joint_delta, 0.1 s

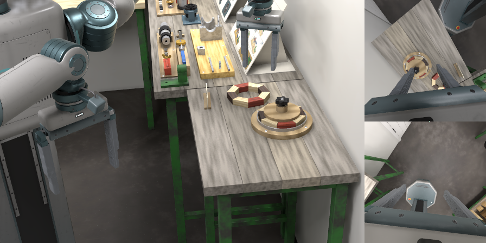R joints 96 18 -79 120 -79 98 -77, 442 -8 1080, 0 0 -100, 0 -100 0, 128. L joints 61 123 -70 115 102 -79 -65, 219 689 1029, -1 0 -100, -85 -53 1, 75. Torso joints 721. Base. Camera 1359 -376 1760, -71 48 -51, 59 81 -6

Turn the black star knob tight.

done
